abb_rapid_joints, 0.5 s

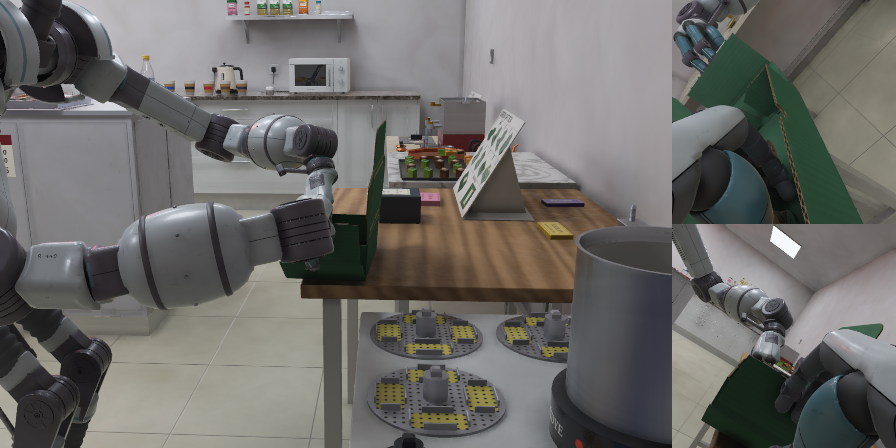R joints 55 42 -20 86 120 -76 -76, 701 -230 145, 6 63 -77, 7 77 64, 35, tips 21 30 153, 30 86 154, 6 85 154. L joints 77 41 -60 102 77 -56 -49, 711 48 74, 29 -5 -96, 2 100 -4, 12, tips 20 -41 152, 29 -71 153, 6 -75 154. Torso joints 427. Base. Camera 798 -1400 492, -5 97 -25, 100 5 -1
T_ROB_R: MoveAbsJ [55.0,42.4,-20.1,85.7,120.3,-76.0,-76.0], vmax, fine, tool0;
T_ROB_R: g_MoveTo 35.4;
T_ROB_R: Set_thumb [21.3,30.2,153.2];
T_ROB_R: Set_index [29.7,86.4,154.2];
T_ROB_R: Set_middle [5.9,85.5,154.4];
T_ROB_L: MoveAbsJ [76.8,40.7,-60.3,101.8,76.5,-56.3,-49.0], vmax, fine, tool0;
T_ROB_L: g_MoveTo 11.6;
T_ROB_L: Set_thumb [20.1,-41.0,152.4];
T_ROB_L: Set_index [29.0,-71.5,152.8];
T_ROB_L: Set_middle [6.0,-74.7,153.7];
Set_torso [427.2];
Set_base [0.0,0.0,0.0];

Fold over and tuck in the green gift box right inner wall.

T_ROB_R: MoveAbsJ [55.4,37.5,-21.7,86.6,120.3,-72.1,-75.1], vmax, fine, tool0;
T_ROB_R: g_MoveTo 13.2;
T_ROB_R: Set_thumb [22.4,45.2,150.2];
T_ROB_R: Set_index [29.7,77.3,153.1];
T_ROB_R: Set_middle [5.9,79.3,153.3];
T_ROB_L: MoveAbsJ [76.3,40.4,-60.8,100.6,76.2,-56.0,-50.0], vmax, fine, tool0;
T_ROB_L: g_MoveTo 9.9;
T_ROB_L: Set_thumb [22.2,-44.3,152.3];
T_ROB_L: Set_index [29.5,-73.5,154.0];
T_ROB_L: Set_middle [6.0,-74.4,153.6];
Set_base [-0.1,0.0,0.0];
